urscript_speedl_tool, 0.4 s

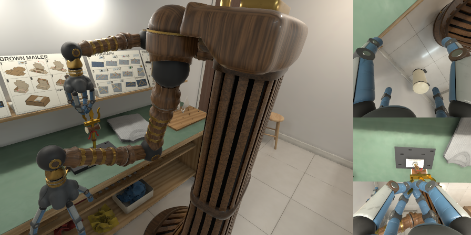R -422 456 908, 7 100 2, 99 -7 8, 5, tips 0 -12 179, 12 0 179, 0 13 179, -13 1 180. L -361 724 516, 0 100 0, 56 0 83, 195, tips 0 110 179, 110 0 179, 0 -110 179, -110 0 179. Base. Camera 791, 4 45 89, 100 -10 0

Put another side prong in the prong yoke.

speedl(in_tool([0.002, -0.003, 0.035, 0.02, 0.00, 0.03]), a=5) # right
rq_move(255) # right
set_thumb([0.000, 0.000, 0.000]) # right
set_index([0.000, 0.000, 0.000]) # right
set_middle([0.000, 0.000, 0.000]) # right
set_ring([0.000, 0.000, 0.000]) # right
speedl(in_tool([0.000, 0.000, 0.000, 0.00, 0.00, 0.00]), a=5) # left
rq_move(0) # left
set_thumb([0.000, 0.000, 0.000]) # left
set_index([0.000, 0.000, 0.000]) # left
set_middle([0.000, 0.000, 0.000]) # left
set_ring([0.000, 0.000, 0.000]) # left
set_base([0.000, 0.000, 0.000])
